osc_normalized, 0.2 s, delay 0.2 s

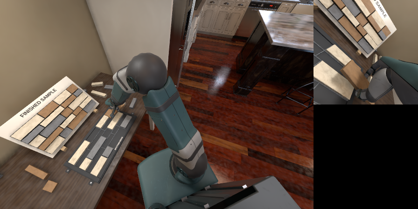R 539 263 910, 12 -12 -99, 76 65 1, 22, tips 15 21 124, 15 72 125, 7 44 63. Base. Camera 10 149 1573, 57 -20 -80, -33 -94 0

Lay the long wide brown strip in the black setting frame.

[-0.290, 0.054, -0.003, 0.029, 0.018, 0.068, 0.86, 0.000, 0.000, 0.000, 0.000, 0.000, 0.000, 0.000, 0.000, 0.000, 0.000, 0.000, 0.000]
